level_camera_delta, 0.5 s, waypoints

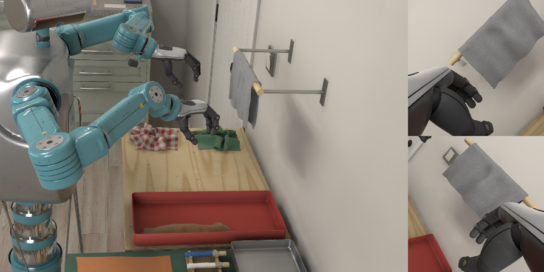R 46 683 1320, 36 92 17, 75 -39 53, 36, tips 15 22 125, 21 72 125, 4 73 126. L -1 651 1607, 49 87 4, -87 49 -5, 36, tips 15 -21 125, 21 -72 125, 4 -72 125. Base. Camera 1019, 3 46 89, 100 -8 0

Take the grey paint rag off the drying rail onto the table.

R534365533522540464499t500500500i500500501m500500500 L558391463502494469499t500500500i500500500m500500500 B500500500
